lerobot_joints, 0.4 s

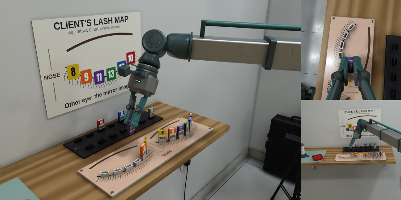R joints -34 93 191 182 28 -79 115, 727 578 121, -6 50 -86, 99 12 0, 8. Torso joints 655. Camera 215 1049 461, 63 -68 -37, -73 -68 -1
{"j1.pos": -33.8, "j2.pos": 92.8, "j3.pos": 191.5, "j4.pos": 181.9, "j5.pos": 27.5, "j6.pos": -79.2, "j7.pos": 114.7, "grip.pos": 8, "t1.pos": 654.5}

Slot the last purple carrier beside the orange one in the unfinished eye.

{"j1.pos": -36.0, "j2.pos": 89.1, "j3.pos": 180.8, "j4.pos": 171.4, "j5.pos": 27.8, "j6.pos": -75.0, "j7.pos": 114.6, "grip.pos": 0, "t1.pos": 654.6}
